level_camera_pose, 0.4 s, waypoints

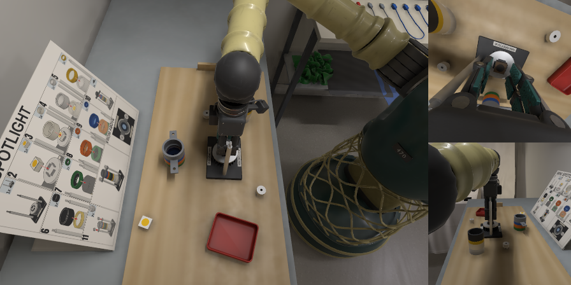R 60 555 338, 0 100 -1, -2 -1 -100, 38. Camera 655, 4 85 52, 100 -5 0
R515639335500600499498499400038

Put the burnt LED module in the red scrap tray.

R515644335500600499496499400038
